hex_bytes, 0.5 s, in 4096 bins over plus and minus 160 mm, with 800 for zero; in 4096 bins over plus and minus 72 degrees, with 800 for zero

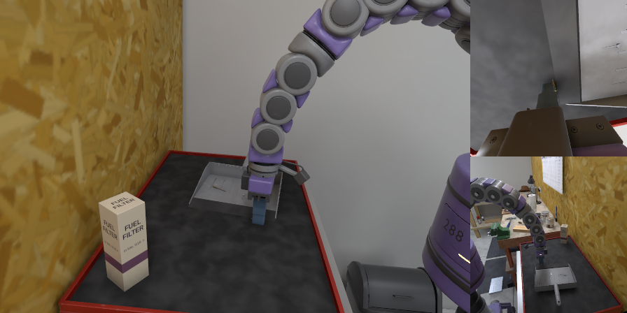R 83 415 629, 0 100 -1, 22 0 98, 0. Camera 427, 2 38 92, 100 -6 0

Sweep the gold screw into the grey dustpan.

8008637D6800800800FFF
